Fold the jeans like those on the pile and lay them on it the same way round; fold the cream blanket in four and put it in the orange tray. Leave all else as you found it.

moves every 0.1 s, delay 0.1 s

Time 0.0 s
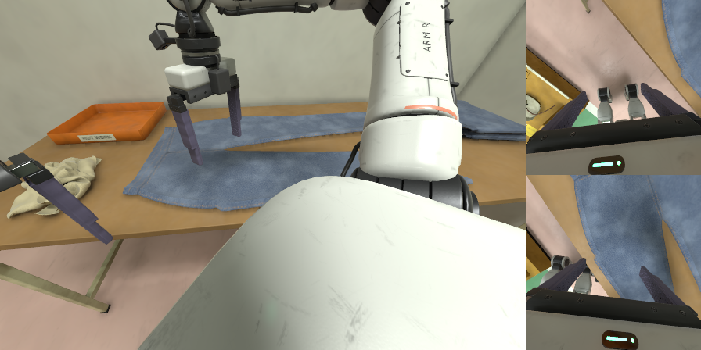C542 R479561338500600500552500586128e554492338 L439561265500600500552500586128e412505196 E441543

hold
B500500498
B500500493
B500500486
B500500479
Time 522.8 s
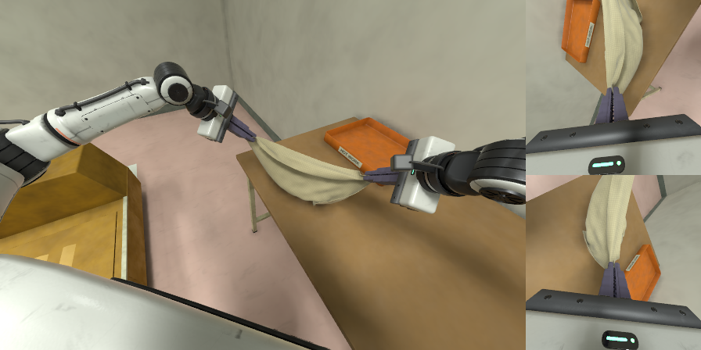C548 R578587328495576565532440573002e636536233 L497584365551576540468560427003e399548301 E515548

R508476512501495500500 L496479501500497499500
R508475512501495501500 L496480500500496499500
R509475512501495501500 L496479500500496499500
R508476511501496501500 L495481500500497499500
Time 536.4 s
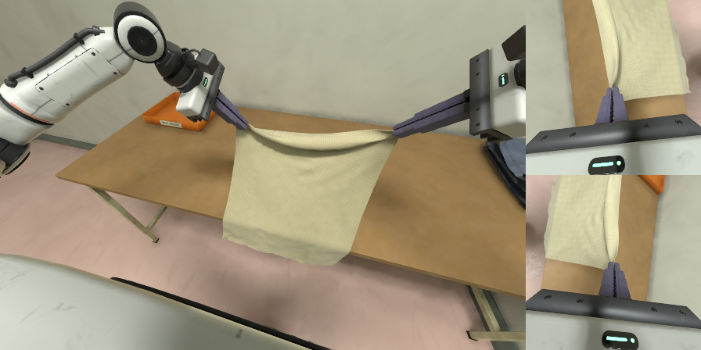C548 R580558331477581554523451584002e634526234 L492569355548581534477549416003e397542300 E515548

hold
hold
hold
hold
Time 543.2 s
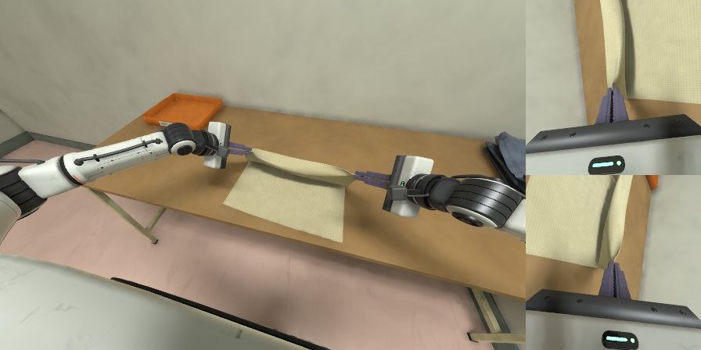C548 R578601335482561577517425564002e637550226 L492607370554561558483575436003e393562291 E515548

R491513476502500500500 L492509480502500499500
R491514477502500499500 L492512480502500500500
R492516478502500499500 L493514480502500500500
R492517478 L493514480502500499500
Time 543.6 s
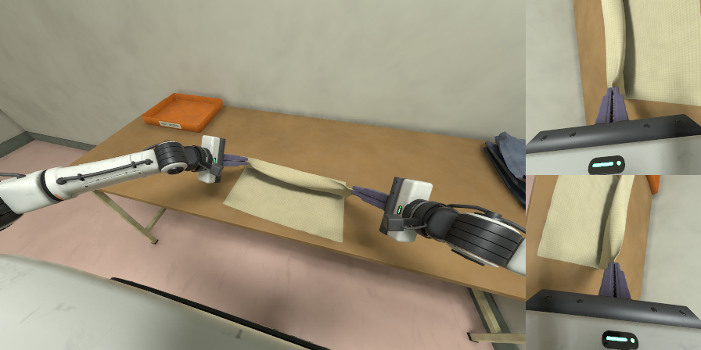C548 R574608325483559579516423561002e637553219 L489612362554559560484577438003e388562284 E515548

R493518479502500500500 L493513481502501499500
R493517481502500499500 L493513482502501500500
R493517483502500499500 L493513484502500500500
R494515484 L494513485502500499500
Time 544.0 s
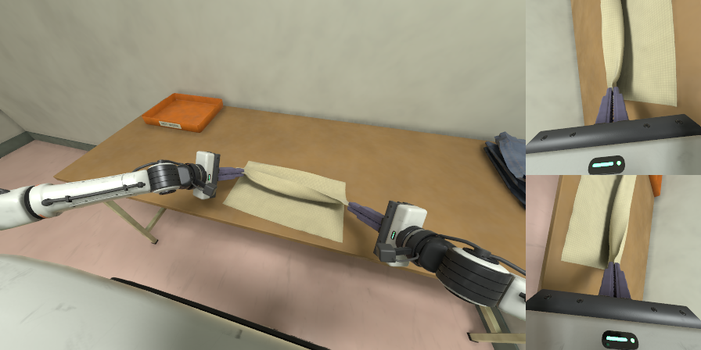C548 R571615317483556581516421559002e637558214 L486617354556557561484579441003e384563278 E515548

R495515485502500500500 L494513487502500500500
R495515487 L495512488502500500500
R496515488501500499500 L496511489
R496514490501500499500e498506498 L496511489501499499500
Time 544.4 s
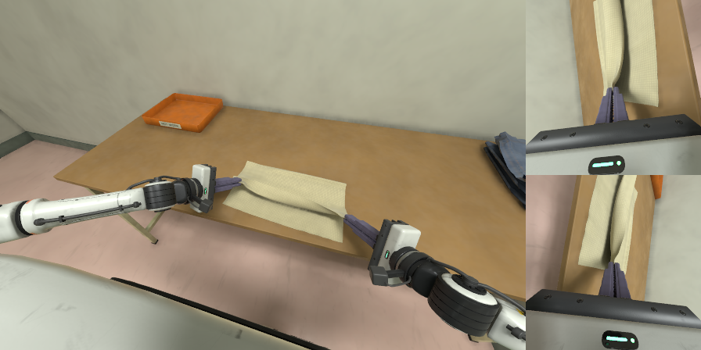C548 R568621311483555582515419557002e636561211 L484622348556555562484581443003e382565273 E515548

R497512491e498504498 L496510491
R498511493501500500500e498505497 L497509493502500500500
R498509495e499505498 L497507495
R499507496e499504498 L498505497
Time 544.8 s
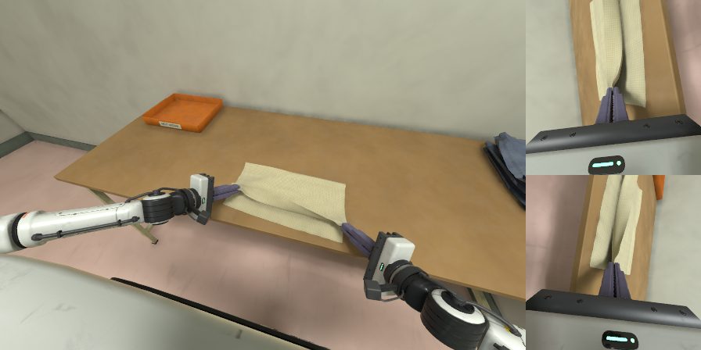C548 R567626308483553583515418556002e635563210 L482626345556553563485582445003e381566270 E515548

Re499501499
L500501499
R500500500
hold
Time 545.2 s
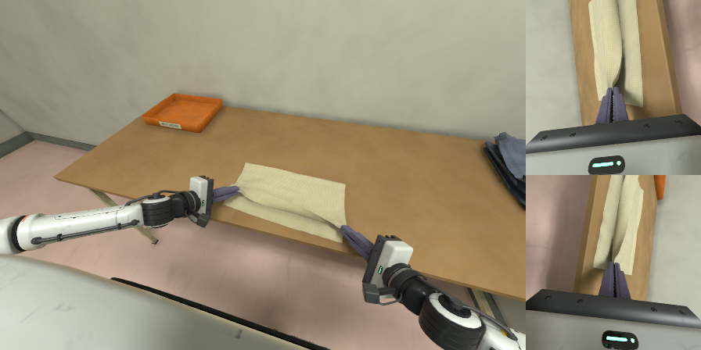C548 R567627307483554583515418556002e635564210 L482627344556553563485582445003e381567270 E515548

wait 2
R500500500501500500500
R500502499 L499502500
R499504498 L499504499
R498506497 L499506499
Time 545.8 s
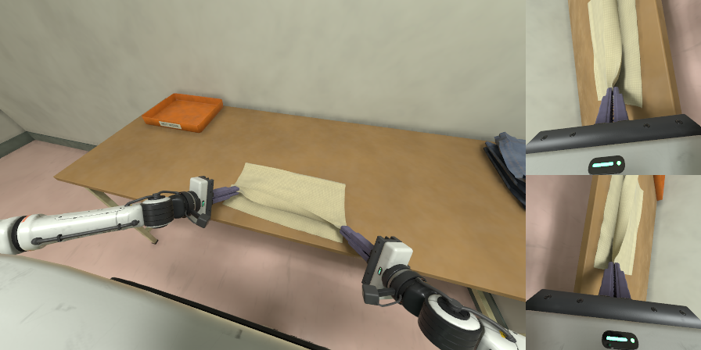C548 R567628307483553583515418555002e635565210 L482628344556553563485582445003e381567269 E515548

R498508496 L498508499
R498508497 L498508499
R498507497 L499507498
R499506497 L499505499
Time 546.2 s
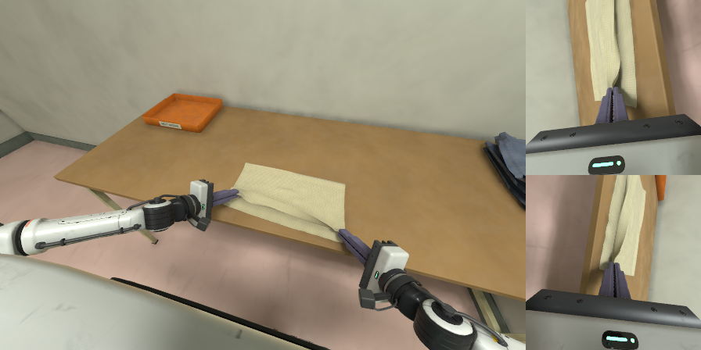C548 R566631306483553583515418555002e634567209 L481632344556553563485582445003e381569268 E515548

R499504498 L499504499
hold
hold
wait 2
R501497502500500500506 L500497502500500500510
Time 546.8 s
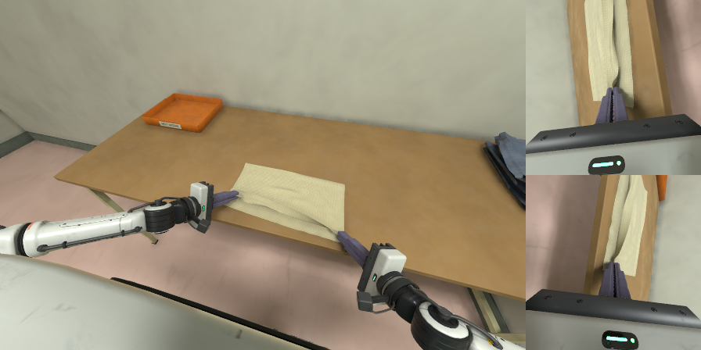C548 R566632305483553583515418555002e634567209 L481633343556553563485582445003e381570268 E515548

R501494503500500500523 L501494504500500500522
R502492504 L501493504
R502492505500500499538 L501492504500500500537
R501493504 L500493504
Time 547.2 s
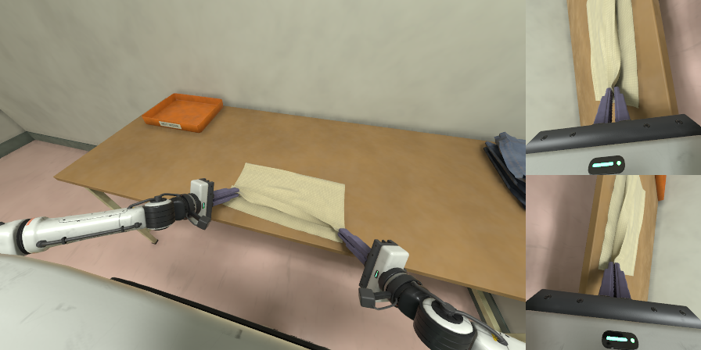C548 R566630307484553583515418555002e634566210 L482630345556553563485582444028e381568269 E515548

R500494503 L500494504
R500496502
L500498500
R501500498 L498499497
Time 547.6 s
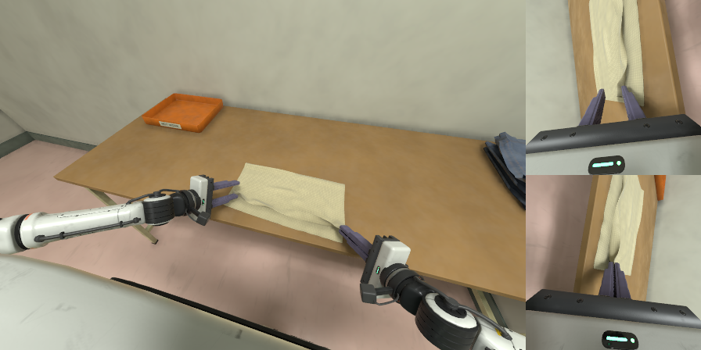C548 R566628308484553583514418555020e634565210 L482628346556553563485582444040e381567270 E515548

R501500494 L495500493
R501499490 L492500489
R502499489 L489499487
R503499487 L487499486
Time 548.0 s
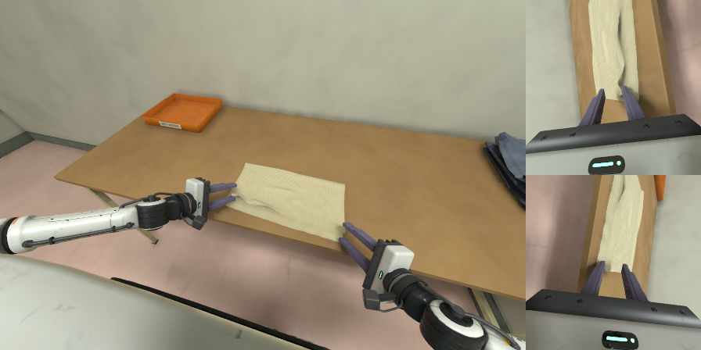C548 R567628304484553583514418555040e635564208 L478628342556553563485582444040e378564267 E515548

R503499486 L486499484
R503499485 L485499483
R503500485 L485499484
R503500487 L487499485
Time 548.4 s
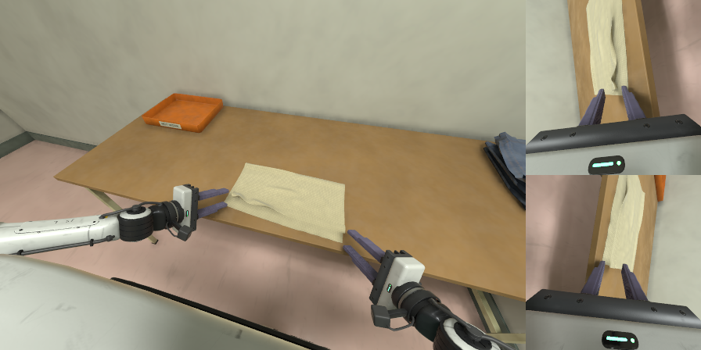C548 R568627298484553583514418555040e636560203 L472627335556553563485582445040e374556262 E515548

R503500488 L489499487
R502499490 L491499489
R501500493 L493499492
R501500497 L496500496
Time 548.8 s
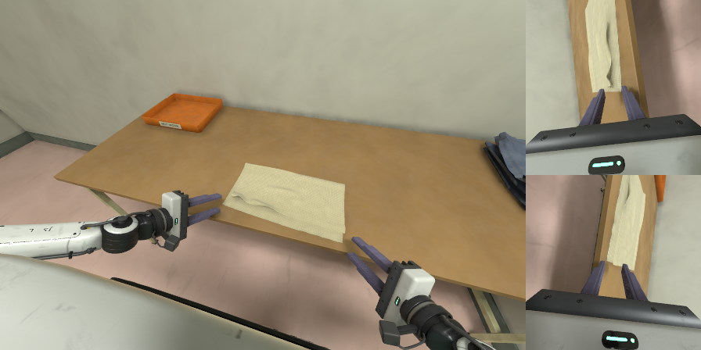C548 R569627293484553583514418555040e636558200 L467627330556553563485582445040e372550261 E515548

R500500499
L500500500
R500500500
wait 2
R498496504497501499495 L503496503499499502495
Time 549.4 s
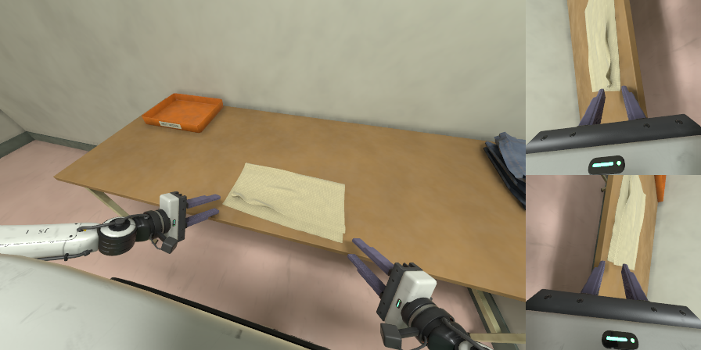C548 R569627293484553583514418555040e636558200 L467627329556553563485582445040e372549261 E515548

R496492509494501498486 L507491506497499504486
R493489512492500498500 L511488508494499506500
R492489514491500497481 L514487508493499508476
R490489516490501496500 L515489509493500509500
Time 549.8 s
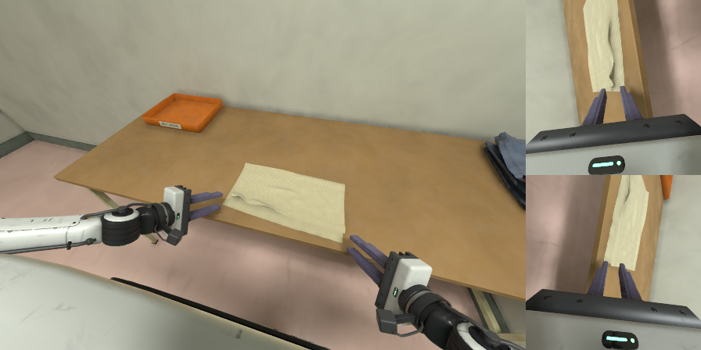C548 R567623297486561578513423563017e636559207 L471622332551561561481577440017e374552264 E515548

R490491518488501496495e496507542 L516492510492500509495
R489495519488501496500e493505546 L518495511491500509500e521530527
R489500521488501496500 L520499512491500509500e527531531
R488503524489501497500 L522502515492499508500
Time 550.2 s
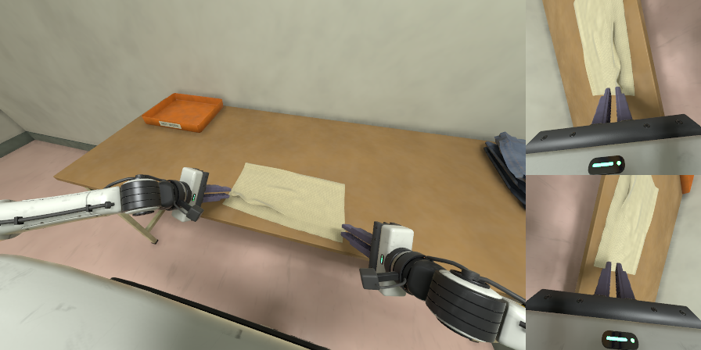C548 R563620305491574567509434574011e633562226 L478619337542574553471566431011e382564275 E515548

R487504528490501497496 L524505518493499508497
R486505531490501497500 L526506520494499508500
R485506532490500497500 L526508520493499508500
R486507531490500496500 L525508520493499508500
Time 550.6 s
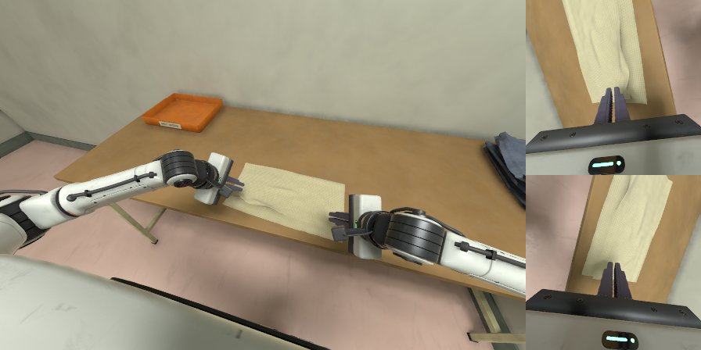C548 R557622318495584554507446584004e624564246 L489621345531584545464554424006e401575290 E515548

R488507529491501496495 L523508519494499508494
R491508524491501497500 L518509516494499508500
R495508518491501497500 L513510513494499507500
R497509512494500498500 L509510509496500505500
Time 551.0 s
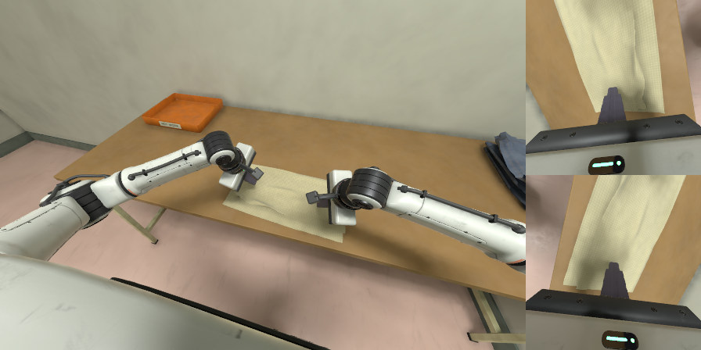C548 R552626329501591541505459591000e613564260 L498625352520591536459541419000e418577300 E515548

R498510509498500499500 L505511507
R500512506 L503511506
R500512505 L503512504
R500511503 L502510503500500500500
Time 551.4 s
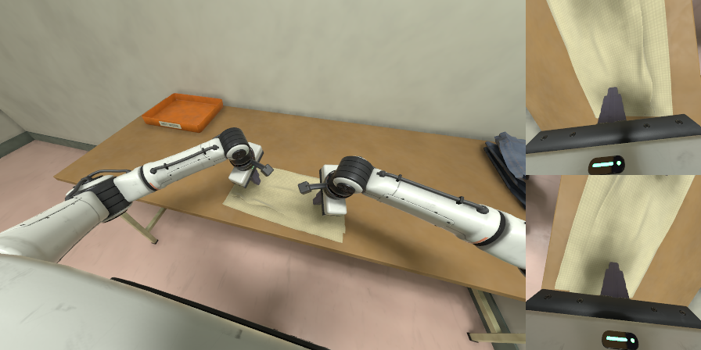C548 R552630333502593537505463593000e610565262 L500630355517593533458538418000e422578301 E515548

R500508501 L500508501
R500505500 L500505500
hold
hold
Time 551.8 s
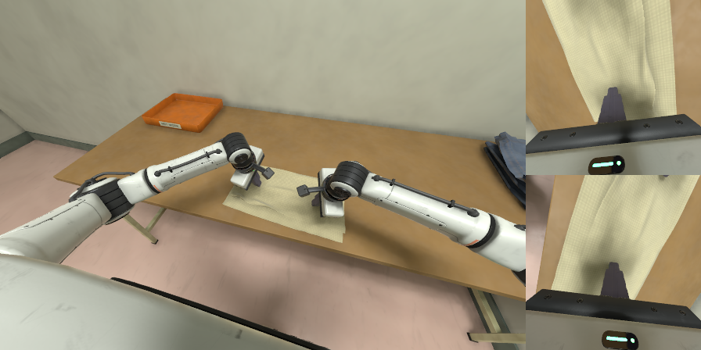C548 R552633334502593538505462593000e610566262 L501633356517593533457537418000e422579300 E515548

hold
R500501500 L500502500
R500503500 L500503500
R500505500 L500504500
R500504500 L500504500
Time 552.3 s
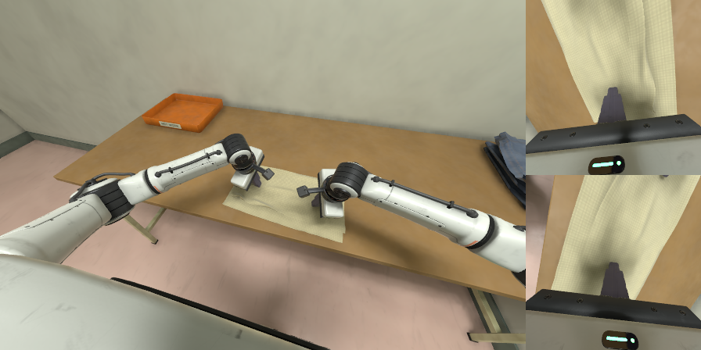C548 R552634334502593538505462593000e609567262 L501634356517593533458537418000e422579300 E515548

hold
hold
hold
R500502500 L500501500
R500503500 L500503500
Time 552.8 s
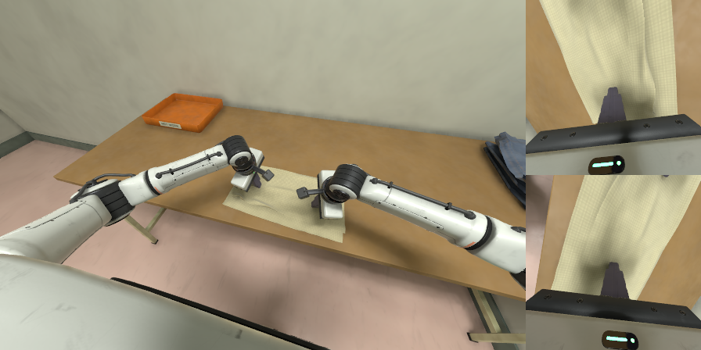C548 R552635334502593538505462592000e609567262 L501635356517593533458537418000e422580300 E515548

hold
hold
R500502498 L499501498
R499502495 L498501494
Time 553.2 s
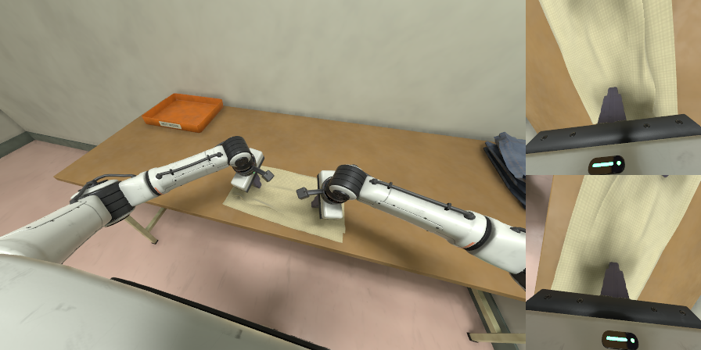C548 R552635334502592538505462592000e609567262 L501636356517593534458538418000e422580300 E515548

R498502492 L497501491
R497502490 L497501489
R498502490 L497501488
R498502489 L497501487
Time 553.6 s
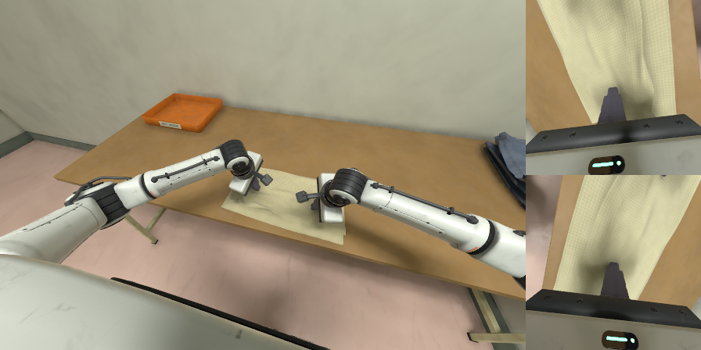C548 R551635330502592538505462592000e610568260 L499636351517593534458538418000e420580298 E515548

R498502489 L497501488
R497502489 L497501488
R497502489 L497501488
R497502489 L497501488
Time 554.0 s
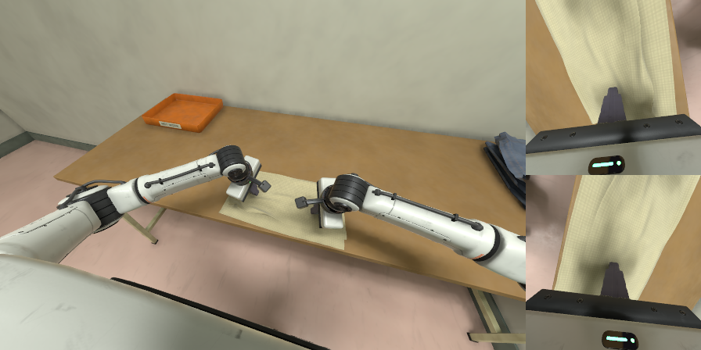C548 R550635326502592538505462592000e611569259 L498636346517593534458538418000e417581297 E515548

R498502490 L497501489
R498502491 L497501491
R499502492 L498501493
R499502494 L499501494
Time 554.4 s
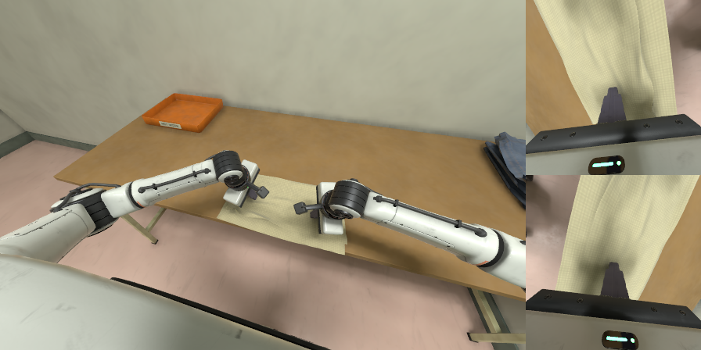C548 R549635323502592538505462592000e612569258 L497636342517593534458538418000e415581295 E515548

hold
hold
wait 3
R499502496 L499501497
R498502493 L498501494
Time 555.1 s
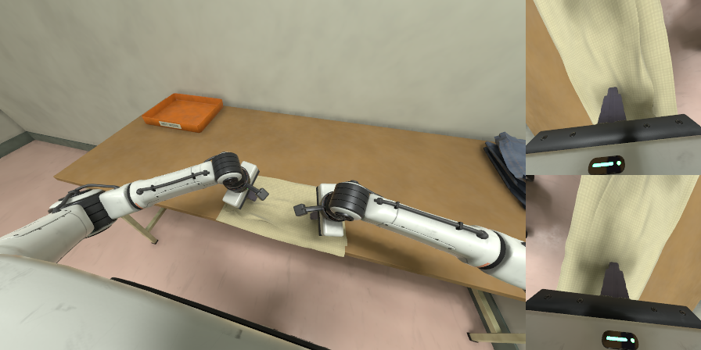C548 R549635322502592538505462592000e612569258 L497636341517593534458538418000e414582295 E515548

R498502491 L497501490
R498502490 L496501488
R498502489e502498499 L496501487
R497502488 L496501486
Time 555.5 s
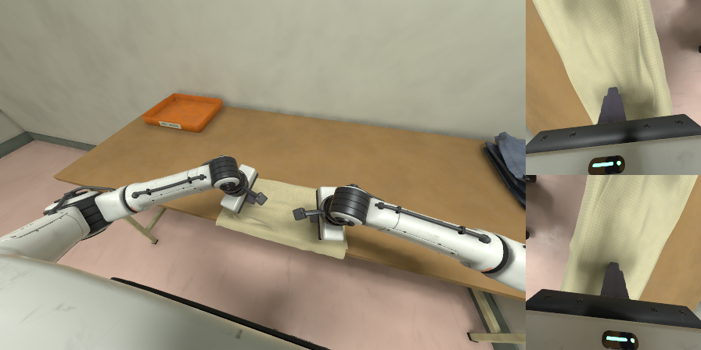C548 R548635318502592538505462592000e613569257 L495636336517593534458538418000e412582293 E515548

R497502488 L496501486
R497502488 L496501487
R498502489 L497501487
R498502489 L497501487
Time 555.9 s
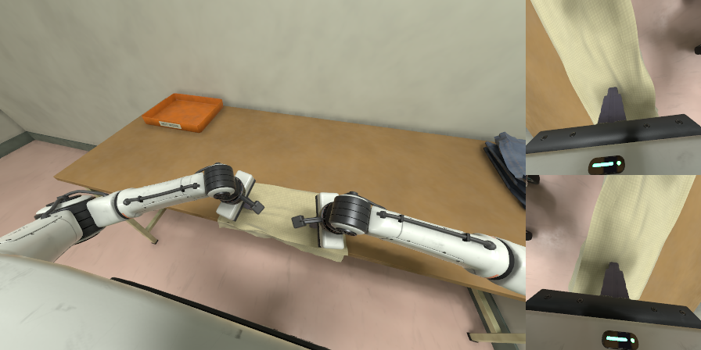C548 R546635314502592538505462592000e613570256 L494636330517593534458538418000e409582291 E515548

R497501489 L496501487
R497501488 L496501486
R497502490 L497501487
R498502491 L498501489
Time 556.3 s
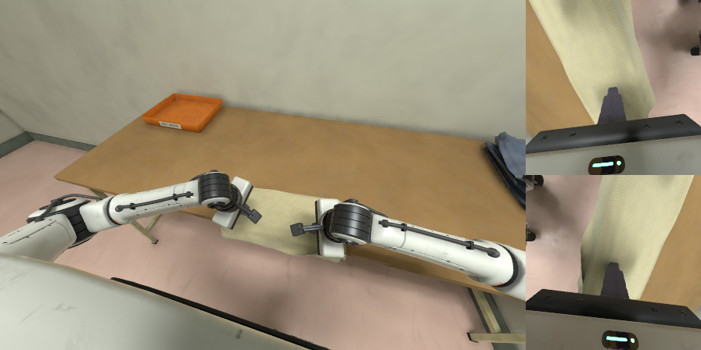C548 R545635309502592538505462592000e614571255 L492636324517593534458538418000e407583289 E515548

R498502493 L498501492
R499502494 L498502494
hold
hold
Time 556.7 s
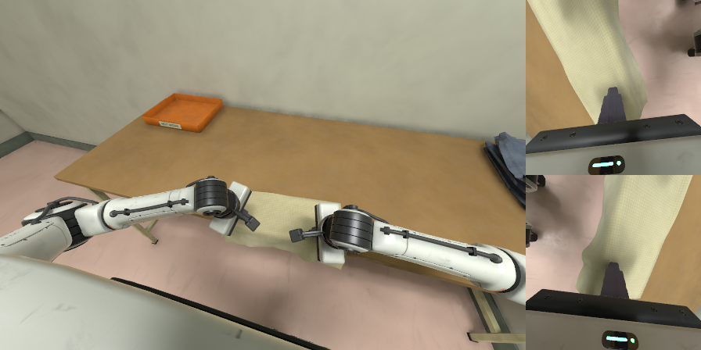C548 R545635307502592538505462592000e614571255 L492636321517593534458538418000e406583288 E515548

hold
hold
hold
hold
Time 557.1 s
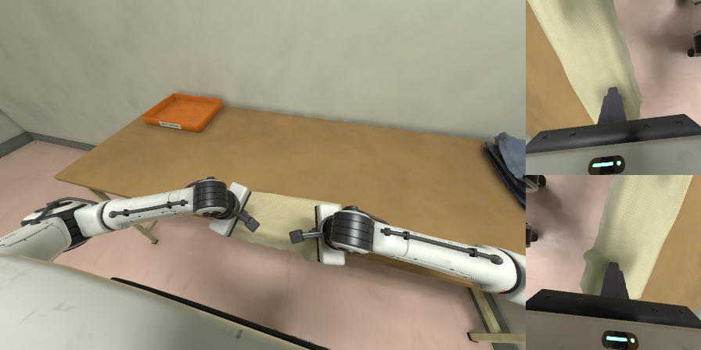C548 R545635307502592538505462592000e614571255 L492636321517593534458538418000e406583288 E515548

hold
hold
hold
hold
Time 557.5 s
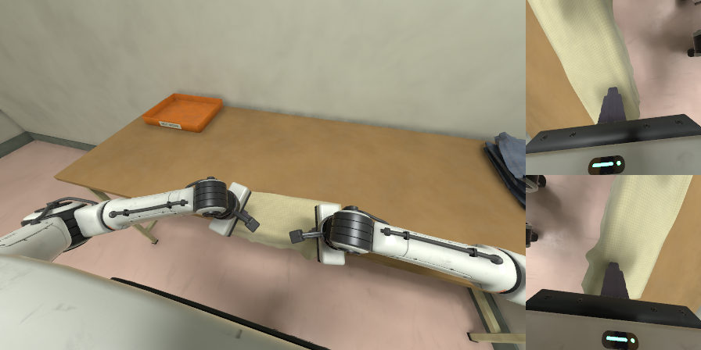C548 R545635307502592538505462592000e614571255 L492636321517593534458538418000e406583288 E515548

hold
hold
hold
hold
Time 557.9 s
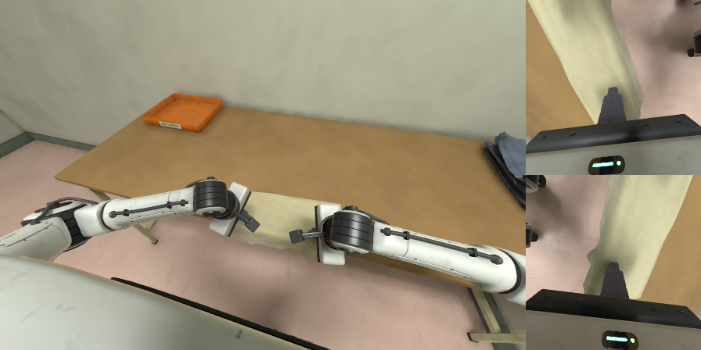C548 R545635307502592538505462592000e614571255 L492636321517593534458538418000e406583288 E515548

hold
hold
hold
hold
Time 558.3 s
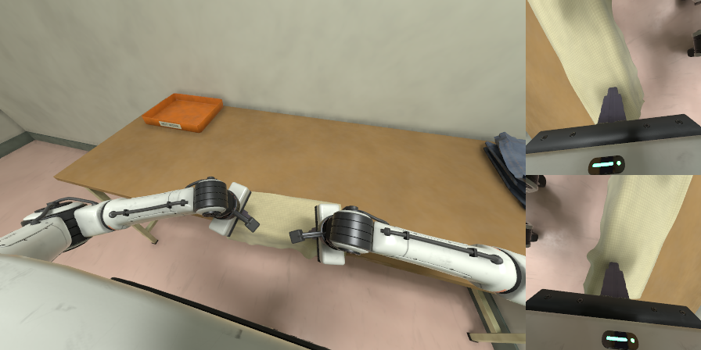C548 R545635307502592538505462592000e614571255 L492636321517593534458538418000e406583288 E515548

hold
hold
hold
hold
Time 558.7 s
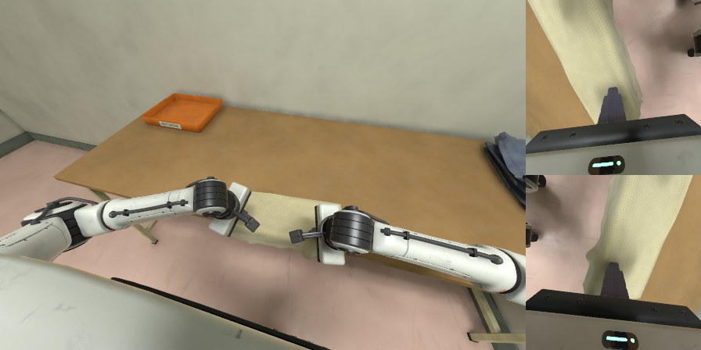C548 R545635307502592538505462592000e614571255 L492636321517593534458538418000e406583288 E515548

hold
hold
hold
hold
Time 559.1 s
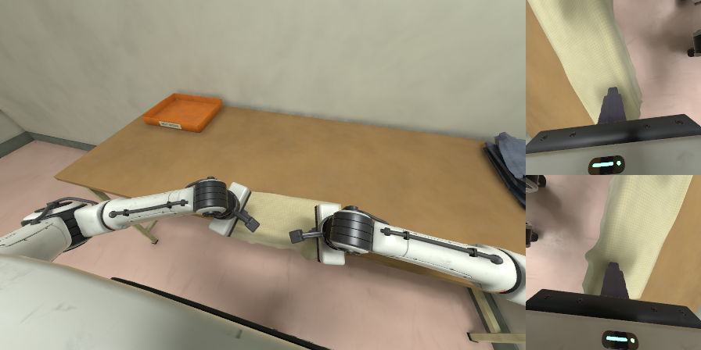C548 R545635307502592538505462592000e614571255 L492636321517593534458538418000e406583288 E515548

hold
hold
hold
hold
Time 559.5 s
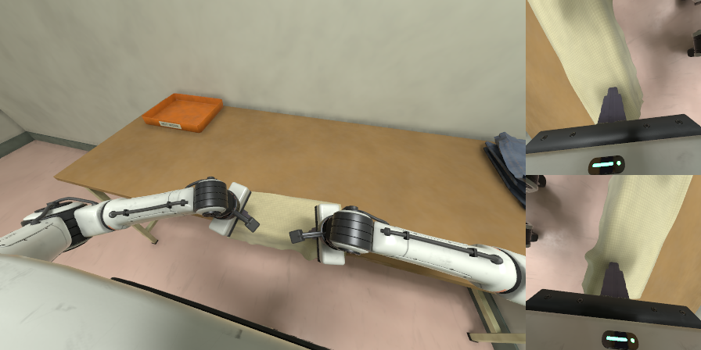C548 R545635307502592538505462592000e614571255 L492636321517593534458538418000e406583288 E515548

hold
hold
R500502502 L500501503
R501501505 L501501506
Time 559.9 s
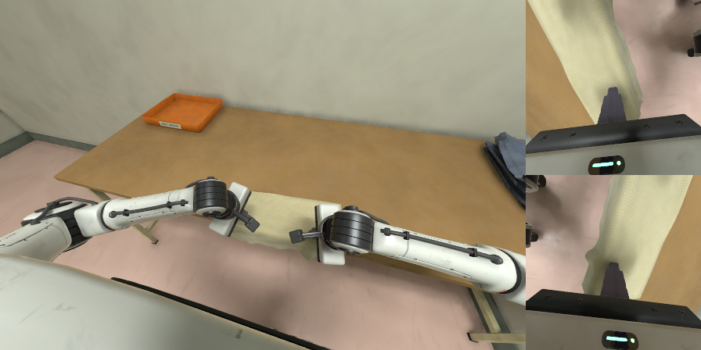C548 R545635307502592538505462592000e614571255 L492636321517593534458538418000e406583288 E515548

R502501508 L502501510
R503501511 L503501512
R503501512 L504501514
R503501512 L504501514
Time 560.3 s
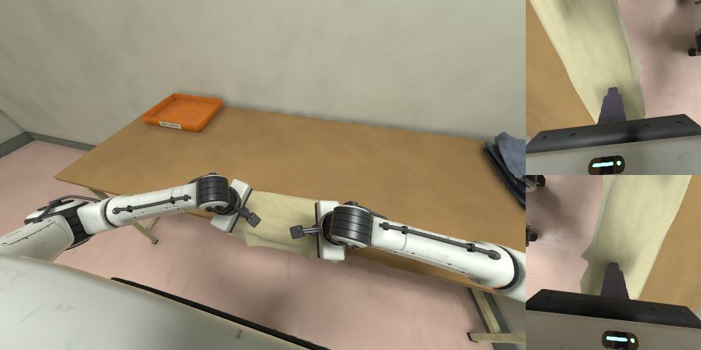C548 R546635310502593538505462593000e613571256 L492636325517593533458537417000e408583290 E515548

R503501512 L504501514
R503501511 L503501514
R503501511 L503501513
R503501510 L503501512
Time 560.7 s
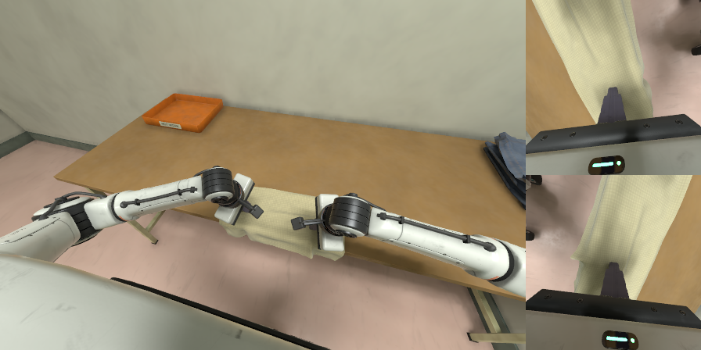C548 R547635314502593537505462593000e613570257 L494636330517593533457537417000e410582292 E515548

R503501508 L503501510
R502501505 L502501507
R501501503 L501501504
hold
